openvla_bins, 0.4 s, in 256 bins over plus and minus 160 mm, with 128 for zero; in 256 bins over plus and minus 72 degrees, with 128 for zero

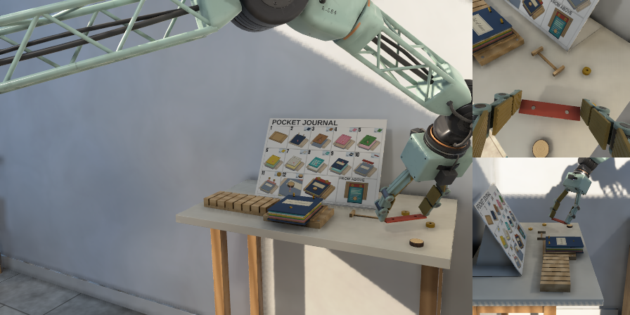R 433 135 1052, -7 69 72, 98 -9 18, 113. Base. Camera 423, -4 -98 -19

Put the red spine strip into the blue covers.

69 107 177 130 151 132 145 128 128 128
